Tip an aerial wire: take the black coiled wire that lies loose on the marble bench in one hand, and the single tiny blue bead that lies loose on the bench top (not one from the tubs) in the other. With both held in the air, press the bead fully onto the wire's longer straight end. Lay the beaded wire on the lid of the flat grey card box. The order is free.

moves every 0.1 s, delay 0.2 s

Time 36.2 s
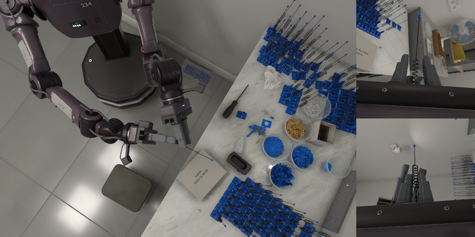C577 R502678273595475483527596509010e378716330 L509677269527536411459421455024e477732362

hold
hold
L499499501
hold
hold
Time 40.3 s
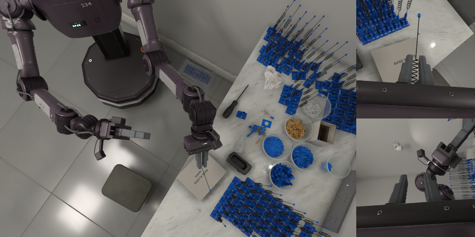C577 R479684277595475483527596509028e357729332 L525720255504572430404483477010e481725359

L502524496506514494500
L502520497505512495500
L502515498504510495500
L501512499504508496500
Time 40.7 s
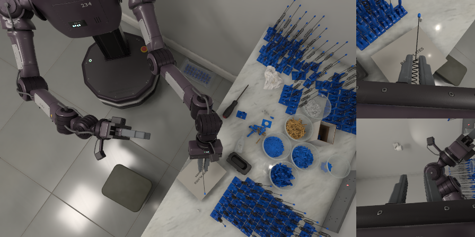C577 R479684277595475483527596509028e357729332 L527731253499578438400494494010e485721359

L500507500502505498500
L500504501501503499500
hold
hold
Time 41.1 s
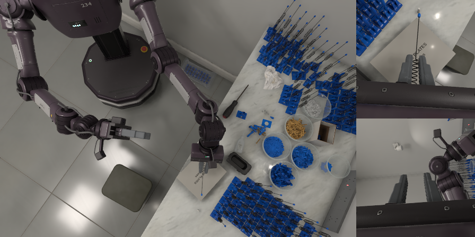C577 R480684277595475483527596509028e357729332 L528737251495582442400499507010e489717359

hold
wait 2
R499499500
hold
hold
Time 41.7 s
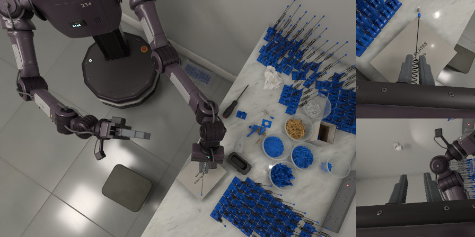C577 R479684277595475483527596509028e357729332 L528737251495582443400499508010e489717359

hold
L498500501
L498501501
L499502500
L499504499500500499500
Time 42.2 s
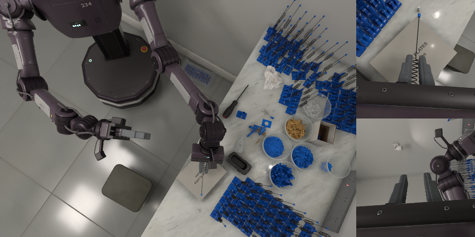C577 R480684277595475483527596509028e357729332 L528738251495582443400499508010e489717359

L499506499
L498508499
L498510498
L498511497500499500500
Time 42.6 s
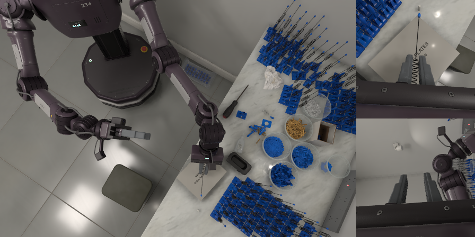C577 R480684277595475483527596509028e357729332 L528741250495582443400500508010e490717359

L498511497
L499509498
L499506500499500499500
L499504502
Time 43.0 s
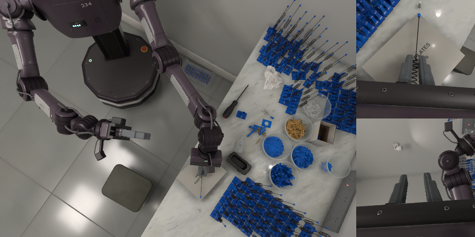C577 R480684277595475483527596509028e357729332 L528746248496582443400500507010e490716359

L498503502
L498502501
hold
L498500502500500500514
